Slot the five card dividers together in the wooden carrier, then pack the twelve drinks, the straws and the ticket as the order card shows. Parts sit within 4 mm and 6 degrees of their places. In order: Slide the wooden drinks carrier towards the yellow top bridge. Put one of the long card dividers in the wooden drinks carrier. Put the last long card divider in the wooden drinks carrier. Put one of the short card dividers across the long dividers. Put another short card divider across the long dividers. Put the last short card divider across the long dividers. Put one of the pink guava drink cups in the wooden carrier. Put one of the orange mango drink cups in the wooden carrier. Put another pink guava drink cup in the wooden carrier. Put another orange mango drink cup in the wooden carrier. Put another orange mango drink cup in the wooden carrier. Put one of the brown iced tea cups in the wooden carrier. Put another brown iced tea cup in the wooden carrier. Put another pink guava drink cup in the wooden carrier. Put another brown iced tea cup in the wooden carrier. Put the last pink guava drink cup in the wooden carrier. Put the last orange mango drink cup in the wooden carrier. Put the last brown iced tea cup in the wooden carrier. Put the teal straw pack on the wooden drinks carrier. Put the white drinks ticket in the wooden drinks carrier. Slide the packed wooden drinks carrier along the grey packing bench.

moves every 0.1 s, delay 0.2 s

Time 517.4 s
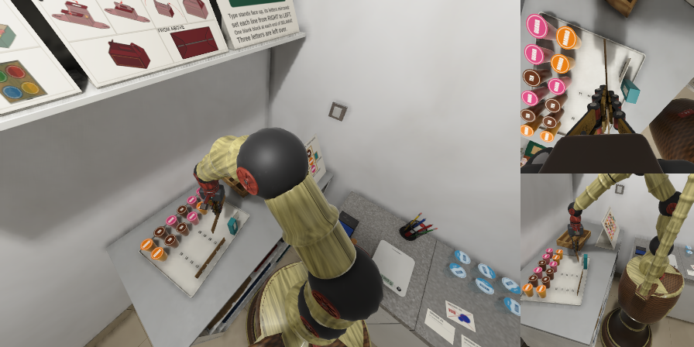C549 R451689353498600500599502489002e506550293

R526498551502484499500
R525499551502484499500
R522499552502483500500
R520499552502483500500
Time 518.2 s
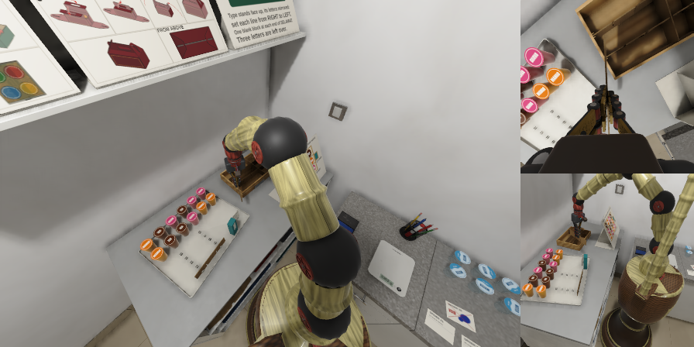C549 R469689395497600502594502534002e511558314

R511501555503485500500
R511503554503484500500
R511508553503485500500
R511514550502486500500
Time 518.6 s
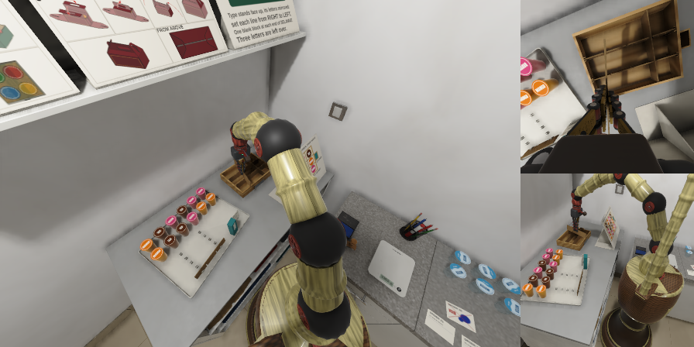C549 R474690420496600502582502557002e511571331

R509524542502488500500
R507529533502490500500
R505528519502494501500
R502520507
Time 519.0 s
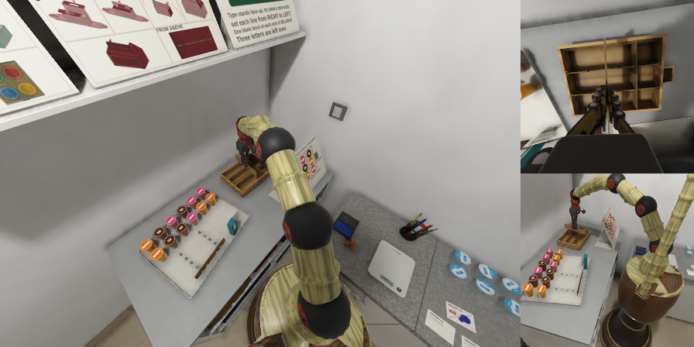C549 R477697436496600503572501570002e511582341

R501510500
R501502498501500500500
hold
hold
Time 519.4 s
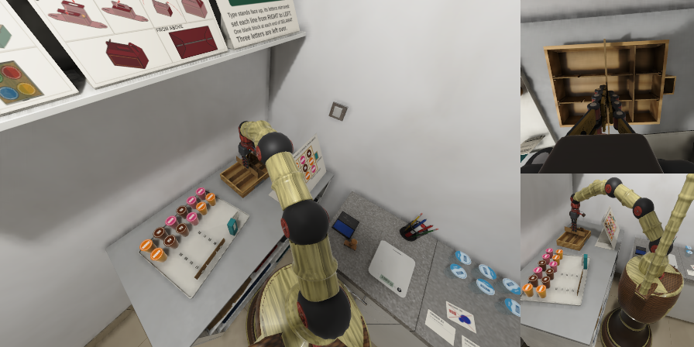C549 R478705440495600504569501572002e511590346

R501502499
R502505498500500499500
R502509498
R502510498
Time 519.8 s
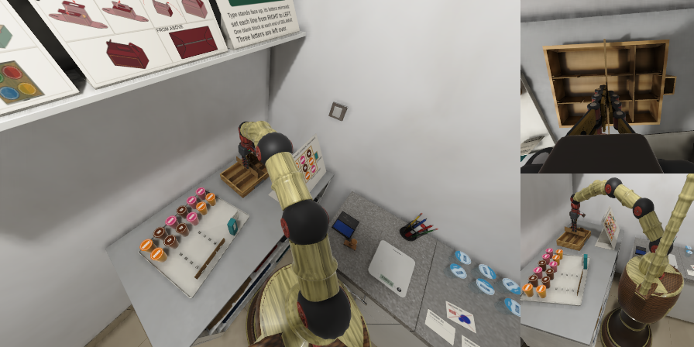C549 R478706440496600504569500572002e511591346

R502510498
R502509498
R501510499499500499500
R500513500497500497500
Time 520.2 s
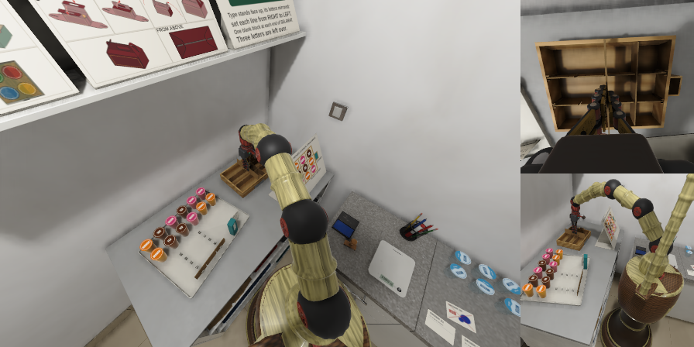C549 R479711440496600504569500572002e511593347

R500518500497500497500
R500519500498499497500
R500514500
R500509499
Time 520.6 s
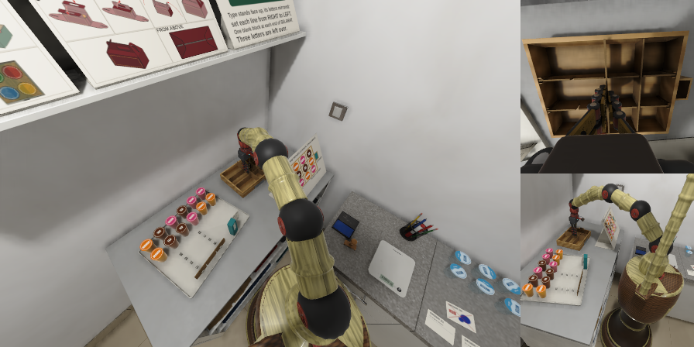C549 R478718440500600500569500573002e509600350

R501503499500501500500
hold
R502500499
hold
